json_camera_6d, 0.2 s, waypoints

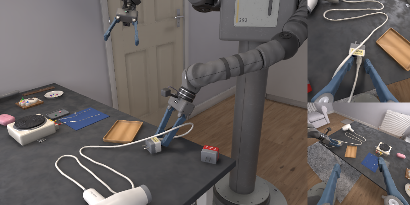R -144 -281 1265, -14 89 -44, -99 -16 0, 124. L 31 129 1014, -47 88 12, -42 -34 84, 36. Camera 545, -5 -92 -39
{"right": {"position": [-0.144, -0.281, 1.265], "rotation": [0.067, -0.437, -0.897, -0.987, -0.159, 0.003], "gripper": 0.124}, "left": {"position": [0.031, 0.129, 1.014], "rotation": [-0.780, -0.344, -0.523, -0.417, -0.338, 0.844], "gripper": 0.036}}

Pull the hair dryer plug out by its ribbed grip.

{"right": {"position": [-0.144, -0.281, 1.265], "rotation": [0.067, -0.437, -0.897, -0.987, -0.159, 0.004], "gripper": 0.124}, "left": {"position": [0.030, 0.129, 1.014], "rotation": [-0.780, -0.343, -0.523, -0.417, -0.339, 0.844], "gripper": 0.000}}
